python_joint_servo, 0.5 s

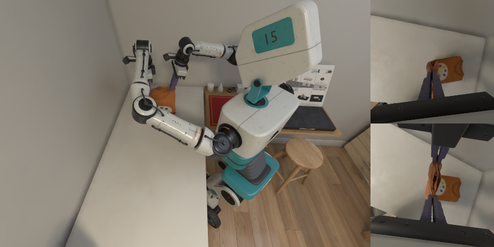R joints 109 -4 -78 66 -86 91 8, 499 120 1063, 22 21 -95, 88 -46 11, 5. L joints 116 34 -94 71 103 -102 -80, 558 240 1064, 11 0 -99, 89 -44 10, 5. Torso joints 289. Base. Camera -135 577 1675, 48 -43 -77, -65 -76 1
right.servo_j([1.898, -0.062, -1.360, 1.146, -1.493, 1.594, 0.145])
right.gripper.move(0.005)
left.servo_j([2.024, 0.599, -1.646, 1.231, 1.795, -1.773, -1.388])
left.gripper.move(0.005)
torso.move(0.289)
base.move(0.000, 0.000, 0.000)

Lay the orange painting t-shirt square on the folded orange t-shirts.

right.servo_j([1.863, -0.035, -1.395, 1.220, -1.535, 1.552, 0.177])
right.gripper.move(0.000)
left.servo_j([1.981, 0.639, -1.641, 1.313, 1.765, -1.699, -1.344])
left.gripper.move(0.000)
